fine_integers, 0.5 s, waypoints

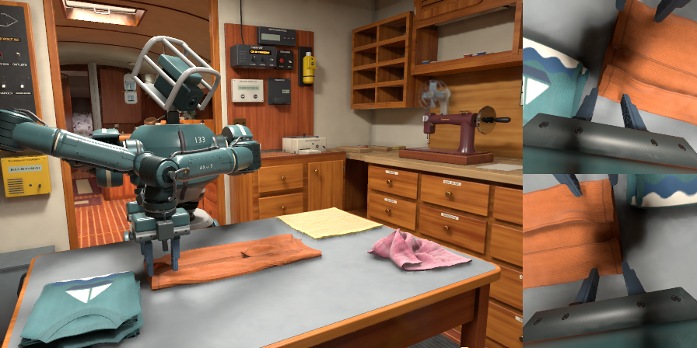R 360 -130 844, 20 0 -98, 4 -100 1, 41. L 492 -131 847, -6 -2 -100, -6 100 -2, 41. Base. Camera 1253 -236 1165, -90 41 -16, 41 91 -2
35978,-12950,84438,31241,662,3115,4072,49242,-13136,84709,963,-30792,264,4108,0,0,0

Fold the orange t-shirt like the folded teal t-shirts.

35954,-12913,82441,31259,-80,3132,4072,49226,-13555,82402,237,-30780,244,4108,8,9,0
